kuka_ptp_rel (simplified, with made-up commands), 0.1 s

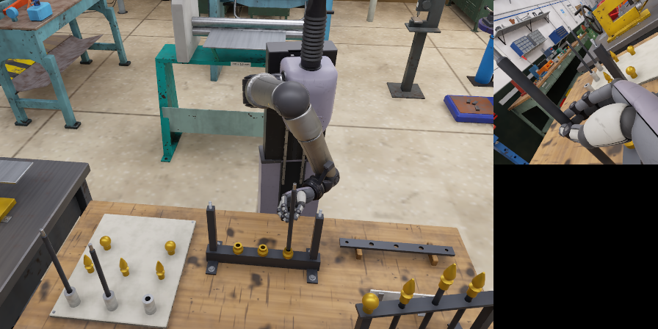R joints 118 -8 33 119 68 110 82, 466 -106 175, 98 -17 -1, -17 -98 -7, 7, tips 12 34 105, 18 53 107, 3 54 106, -8 34 55. Torso joints 829. Base. Camera 1177 -276 906, -79 6 -61, 7 100 0

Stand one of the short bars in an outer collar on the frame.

PTP_REL {A1 -0.03, A2 -0.86, A3 -0.59, A4 -0.29, A5 0.51, A6 -0.74, A7 0.52}
GRIP(0.0)
